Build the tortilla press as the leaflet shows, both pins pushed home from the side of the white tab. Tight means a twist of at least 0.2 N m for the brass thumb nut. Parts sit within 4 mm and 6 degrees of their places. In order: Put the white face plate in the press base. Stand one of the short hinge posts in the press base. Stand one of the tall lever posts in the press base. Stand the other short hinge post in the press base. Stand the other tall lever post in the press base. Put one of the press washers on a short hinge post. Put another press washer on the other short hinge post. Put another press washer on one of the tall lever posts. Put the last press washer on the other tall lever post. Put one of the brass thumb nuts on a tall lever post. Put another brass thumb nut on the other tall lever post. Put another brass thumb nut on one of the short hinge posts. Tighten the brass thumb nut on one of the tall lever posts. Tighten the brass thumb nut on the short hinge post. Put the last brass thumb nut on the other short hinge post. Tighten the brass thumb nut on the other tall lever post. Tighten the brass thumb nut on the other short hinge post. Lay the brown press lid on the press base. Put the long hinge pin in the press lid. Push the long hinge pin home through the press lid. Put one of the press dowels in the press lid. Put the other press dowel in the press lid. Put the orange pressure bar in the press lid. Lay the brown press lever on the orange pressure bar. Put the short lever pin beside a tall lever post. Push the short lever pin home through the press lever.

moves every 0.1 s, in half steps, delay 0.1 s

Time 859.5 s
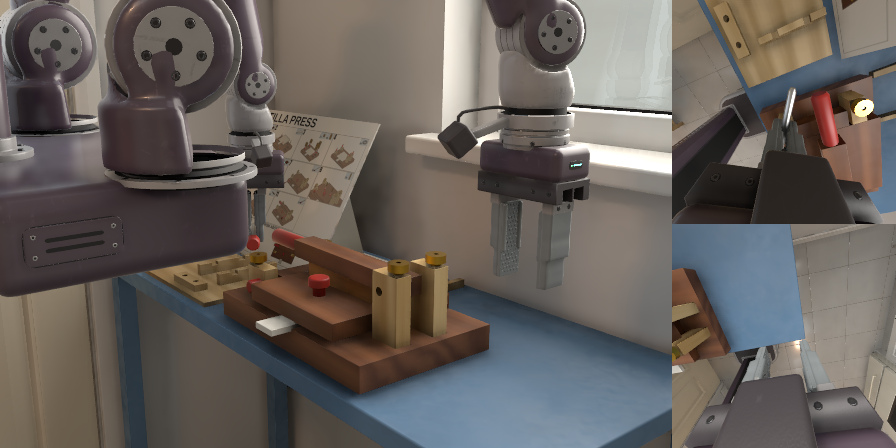C514 R550561424501600499558499418044e511446417 L475577519500600502600500498009e457454506

L546500385498552499500
L549500384497552501500
L549498384496554500500
L547500383496554500500
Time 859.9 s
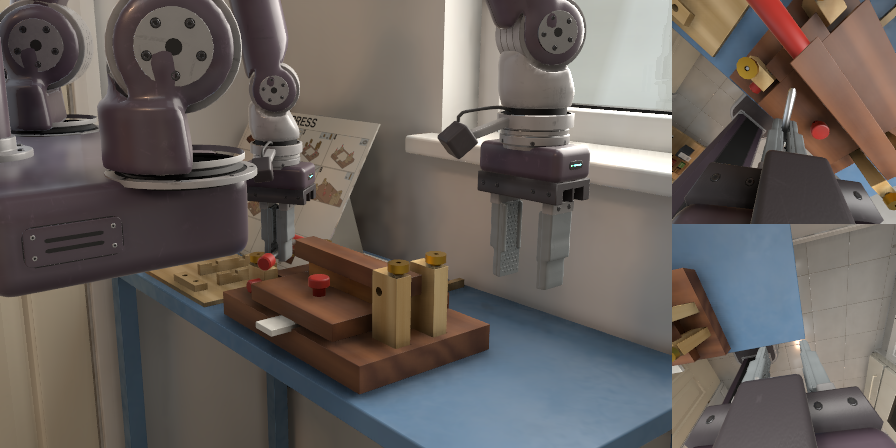C514 R550561424501600499558499418044e511446417 L486578494499600502591502459009e463455489

L547500383496552499500
L545500389498550499500
L541502400498546499500
L533508420496536499500
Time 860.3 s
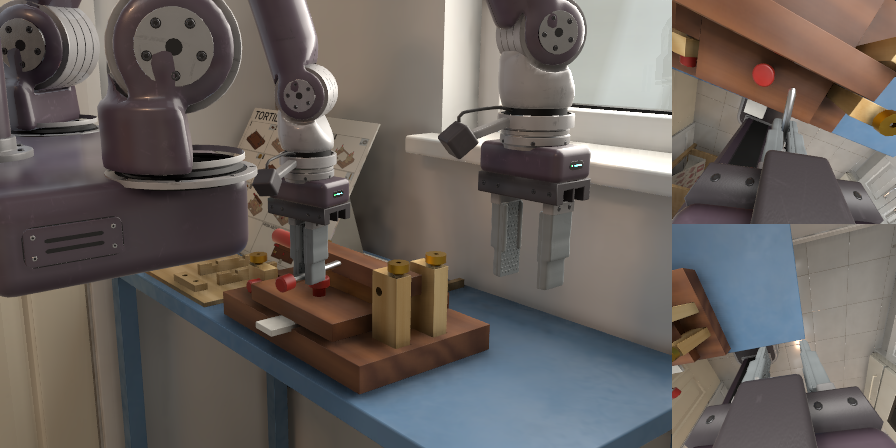C514 R550561424501600499558499418044e511446417 L497578470500600502569502428009e467459473

L519516450496524500500
L510518474497512501500
L502512490
R497498501 L499504497501502498500
